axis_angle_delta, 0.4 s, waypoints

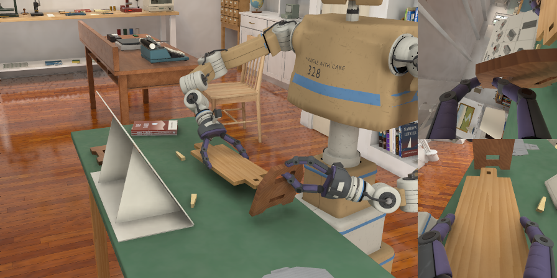R 448 -62 61, 6 82 -57, 100 -7 0, 113, tips 0 -65 147, 0 65 147. L 478 235 147, 71 -66 24, 0 -34 -94, 15, tips 0 14 145, 0 -17 146. Base. Camera 1209 990 615, -52 -78 -35, -83 55 0

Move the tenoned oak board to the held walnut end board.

right position: 3.4 3.9 0.3; rotation: -0.05 0.00 1.00 4.2; gripper: 9.8; thumb: 0.0 3.8 0.0; index: 0.0 -5.8 -0.5
left position: 0.0 -0.6 -0.3; rotation: -0.88 -0.46 -0.09 0.1; gripper: 0.0; thumb: 0.0 -2.9 -1.7; index: 0.0 4.4 -2.8
base: 0.0 0.0 0.0
